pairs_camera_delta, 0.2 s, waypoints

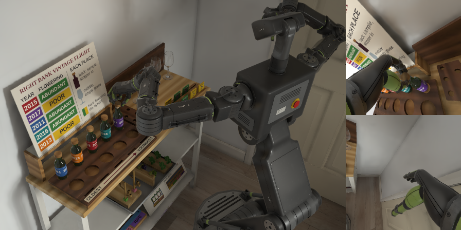R 462 -406 1941, -4 76 65, -35 -62 71, 96, tips 15 -12 123, 21 106 124, 4 106 125, -13 107 122, -28 104 102. L -240 -56 1726, -29 76 59, 94 35 1, 21, tips 14 -28 124, 24 -63 125, 7 -65 125, -10 -42 56, -22 -41 51. Base. Camera 1256, 4 -76 -65

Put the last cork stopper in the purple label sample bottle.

R: position x=+0 y=+0 z=+0 rotation rx=-0.2 ry=-0.3 rz=+0.2 | L: position x=+2 y=+2 z=+3 rotation rx=+1.0 ry=+2.1 rz=-2.4 grip=-15 thumb thumb_x=+1 thumb_y=-12 thumb_z=-3 index index_x=-1 index_y=+5 index_z=-2 middle middle_x=+0 middle_y=+6 middle_z=-2 ring ring_x=+0 ring_y=+0 ring_z=+0 little little_x=+1 little_y=+2 little_z=+1 | base forward=+0 left=+0 turn_left=+0.0
